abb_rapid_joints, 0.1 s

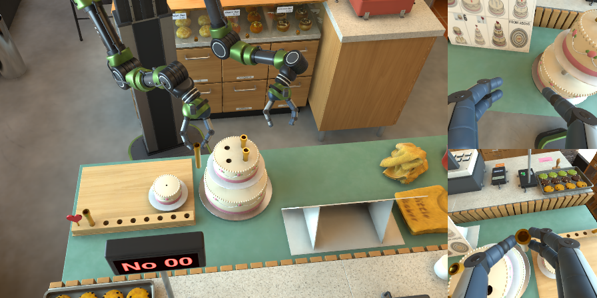R joints -23 24 102 6 -69 116, 705 -19 1160, 67 -24 -70, -34 -94 1, 16, tips 0 -17 145, 12 18 147, -12 15 146. L joints 31 13 95 58 -106 46, 602 352 1017, 65 -17 -74, -26 -97 0, 64, tips 0 41 146, 12 -40 147, -12 -40 147. Torso joints 732. Base. Camera 1521 -235 2169, -59 22 -78, 36 93 -1
T_ROB_R: MoveAbsJ [-22.8,24.1,102.0,6.3,-69.0,116.1], vmax, fine, tool0;
T_ROB_R: g_MoveTo 16.1;
T_ROB_R: Set_thumb [0.0,-16.6,145.1];
T_ROB_R: Set_index [11.5,18.0,146.7];
T_ROB_R: Set_middle [-11.5,15.3,146.2];
T_ROB_L: MoveAbsJ [31.1,12.9,94.7,57.9,-105.8,46.3], vmax, fine, tool0;
T_ROB_L: g_MoveTo 63.8;
T_ROB_L: Set_thumb [0.0,41.3,145.7];
T_ROB_L: Set_index [11.5,-39.7,146.7];
T_ROB_L: Set_middle [-11.5,-39.5,147.0];
Set_torso [731.9];
Set_base [0.0,0.0,0.0];

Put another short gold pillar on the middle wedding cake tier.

T_ROB_R: MoveAbsJ [-27.3,28.5,96.8,7.6,-68.5,115.0], vmax, fine, tool0;
T_ROB_R: g_MoveTo 1.2;
T_ROB_R: Set_thumb [0.0,-9.3,142.4];
T_ROB_R: Set_index [11.5,10.6,144.4];
T_ROB_R: Set_middle [-11.5,10.1,144.4];
T_ROB_L: Set_thumb [0.0,41.2,145.7];
T_ROB_L: Set_index [11.5,-39.4,146.8];
T_ROB_L: Set_middle [-11.5,-39.1,146.7];
